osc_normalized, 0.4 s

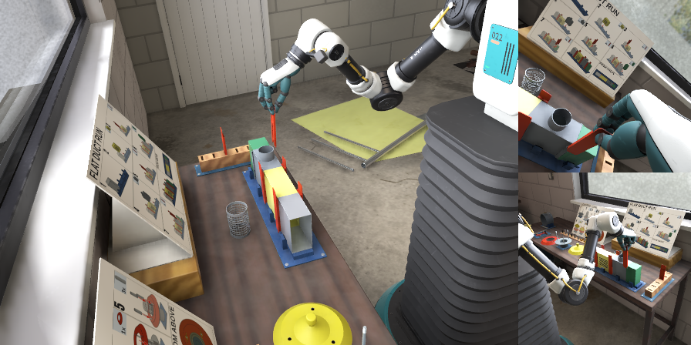R 492 -327 1023, 16 1 -99, 99 -3 16, 0, tips 15 42 124, 23 52 126, 5 52 124, -10 43 56, -22 42 51. Base. Camera 759 687 1521, -16 -81 -56, -96 26 -10

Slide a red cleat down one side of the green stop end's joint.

[0.071, 0.003, -0.031, 0.000, 0.000, 0.000, 1.00, 0.000, 0.000, 0.000, -0.002, -0.007, -0.003, -0.001, 0.004, 0.012, 0.000, 0.000, 0.000, 0.000, 0.000, 0.000, 0.000, 0.000, 0.000]
